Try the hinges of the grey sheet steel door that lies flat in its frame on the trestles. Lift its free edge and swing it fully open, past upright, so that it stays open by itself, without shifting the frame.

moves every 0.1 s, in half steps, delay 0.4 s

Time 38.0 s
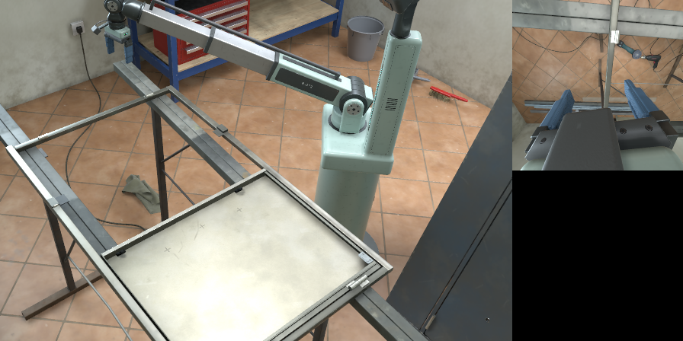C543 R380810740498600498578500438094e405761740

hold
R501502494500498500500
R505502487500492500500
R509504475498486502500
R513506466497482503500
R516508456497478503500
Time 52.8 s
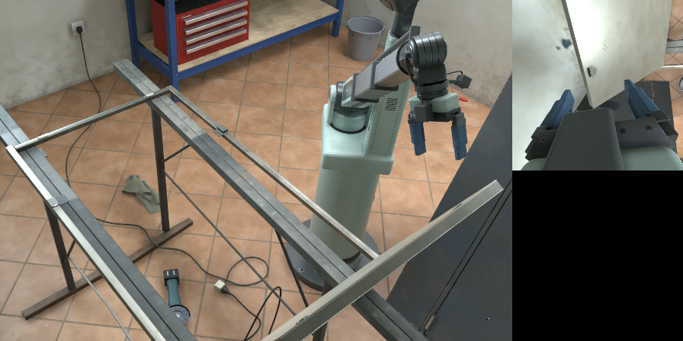C543 R610706483525587458444548567094e597671526

hold
hold
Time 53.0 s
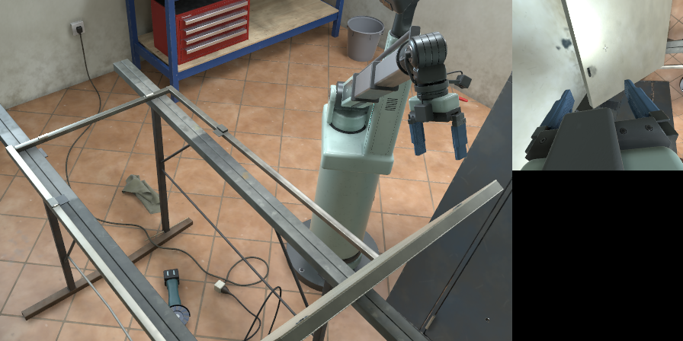C543 R610706483525587458444548567094e597671526

hold
hold
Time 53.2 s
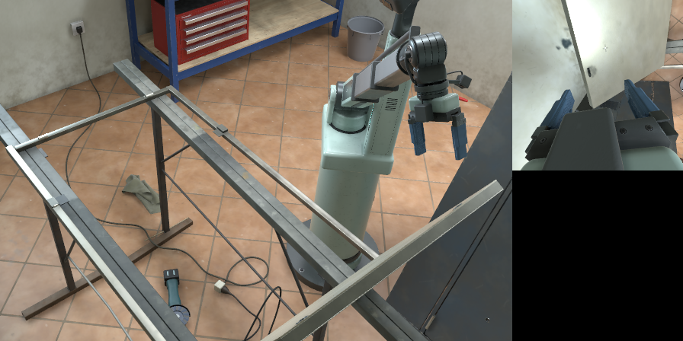C543 R610706483525587458444548567094e597671526

done
